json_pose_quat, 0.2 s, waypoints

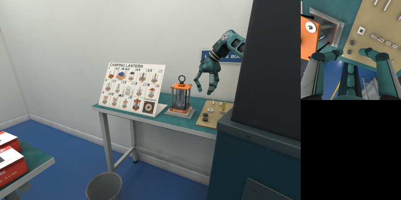R 301 342 147, 0 0 -100, 16 -99 0, 47, tips 0 -32 153, 28 16 153, -27 16 153. Base. Camera -408 41 370, 66 66 -35, 70 -72 -2
{"arm": {"position": [0.301, 0.342, 0.147], "rotation": [0.001, -0.997, -0.082, -0.001], "gripper": 0.047, "thumb": [0.000, -0.032, 0.153], "index": [0.028, 0.016, 0.153], "middle": [-0.027, 0.016, 0.153]}, "base": [0.000, 0.000, 0.000]}

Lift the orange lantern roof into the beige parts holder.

{"arm": {"position": [0.294, 0.349, 0.197], "rotation": [0.000, -0.997, -0.077, 0.000], "thumb": [0.000, -0.032, 0.152], "middle": [-0.027, 0.016, 0.152]}}
